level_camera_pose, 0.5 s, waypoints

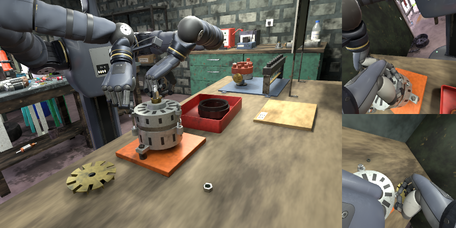R -131 204 543, 0 100 0, -4 0 -100, 0, tips 16 36 106, 19 56 108, 6 45 63, -10 42 56, -22 42 51. L -52 204 644, -1 100 0, 98 1 21, 0, tips 18 -36 106, 18 -56 108, 7 -45 62, -10 -43 56, -22 -42 51. Camera 345, -3 37 93, 100 9 0
R467551386500600500496500400000t500500500i500500500m500500500r500500500l500500500 L487551411499600500598501521000t500500500i500500500m500500500r500500500l500500500

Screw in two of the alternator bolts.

R468551386500600500535500406003t500497500i500503500l500500501 L488551411500600500582500557003t500503500i500497500l501500500
